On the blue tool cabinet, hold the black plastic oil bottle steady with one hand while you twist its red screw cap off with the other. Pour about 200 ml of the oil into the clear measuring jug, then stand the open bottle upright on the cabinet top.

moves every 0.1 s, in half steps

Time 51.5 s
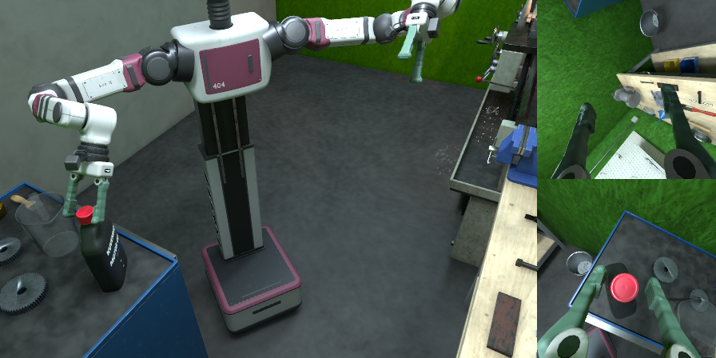C540 R385657406479577439406500533061e350621477 L576614476470561426548576543100e581619561

hold
R500500500500500500460
R500498500500500500460
R500498500500500500460
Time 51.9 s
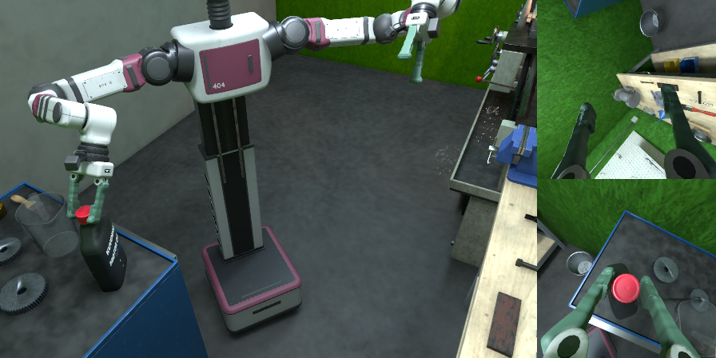C540 R385657406479577439406500533038e350621477 L576614476470561426548576543100e581619561

R500498500500500500490
R500498500500500500490
R501498502500500500490
hold
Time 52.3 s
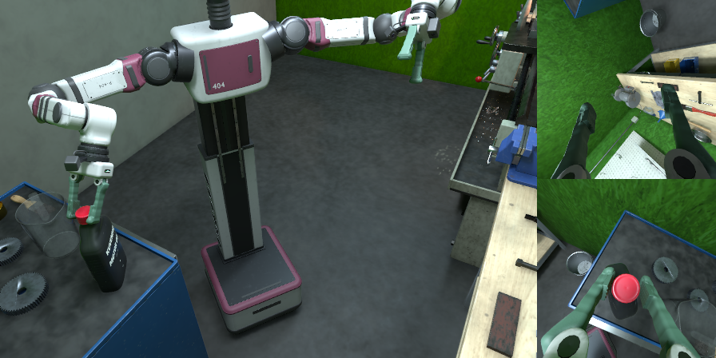C540 R385657406479577439406500533037e351621477 L576614476470561426548576543100e581619561

hold
hold
hold
hold
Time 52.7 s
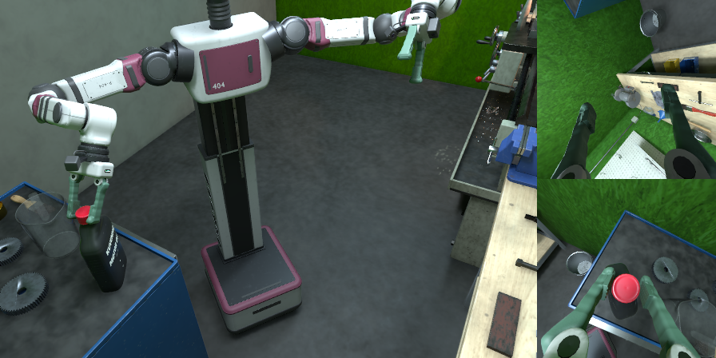C540 R385657406479577440406500533037e351621477 L576614476470561426548576543100e581619561

hold
hold
R499496503
hold
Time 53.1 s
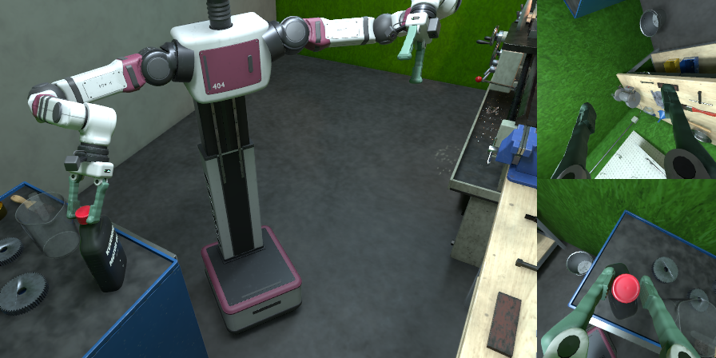C540 R385657406479577440406500533037e350621477 L576614476470561426548576543100e581619561

hold
hold
R503494501 L502508496501498509500
R504488495 L504520488504494521500
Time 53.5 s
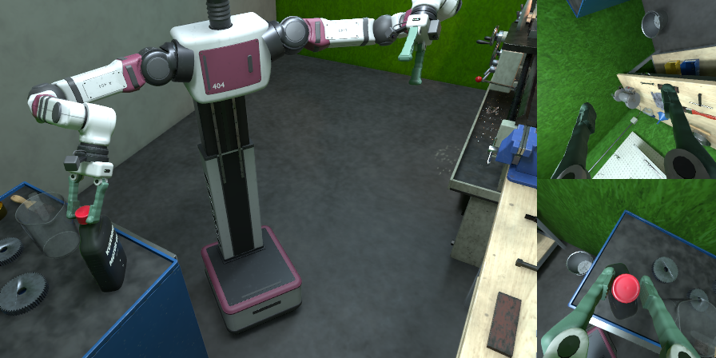C540 R385657406479577440406500533037e351621477 L576615475468560426544578544100e581619560

R510476482 L509544473508488540500
R517464471498498501500 L511564460512484556500
R527454460497494499500 L506580454517482565500
R531456452497490499500 L497586454521482567500
